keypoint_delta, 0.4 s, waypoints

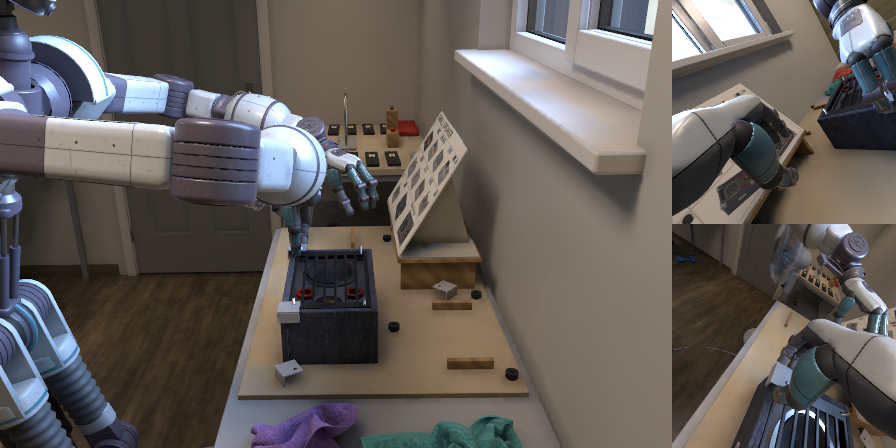R -105 586 1367, -4 100 -1, 3 1 100, 38, tips 22 29 153, 34 88 154, 9 88 154. L 42 555 1541, 31 88 -35, -57 47 67, 58, tips 22 -18 153, 34 -97 155, 9 -97 155. Base. Camera 1588, -1 37 93, 100 3 0

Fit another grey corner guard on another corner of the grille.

R500503499500500496501500505t500497500i500503500m500503500 L500500500503498497498502503t500500500i500500500 B500500500
